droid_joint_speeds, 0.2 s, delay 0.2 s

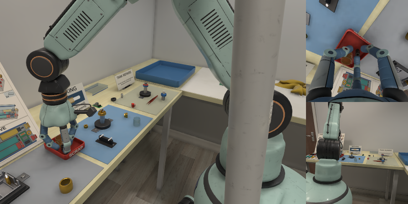R joints -39 25 103 -10 44 -65, 361 307 24, 0 0 -100, -35 94 0, 24, tips 0 -20 147, 17 9 147, -18 10 147. Torso joints 164. Base. Camera -125 475 407, 59 -68 -44, -73 -68 6

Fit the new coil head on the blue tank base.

[0.00, -0.19, -0.05, 0.04, 0.24, -0.06, 0.84, 0.000, 0.000, 0.000, 0.000, 0.000, 0.000, 0.000, 0.000, 0.000, 0.000, 0.000, 0.000, 0.00]
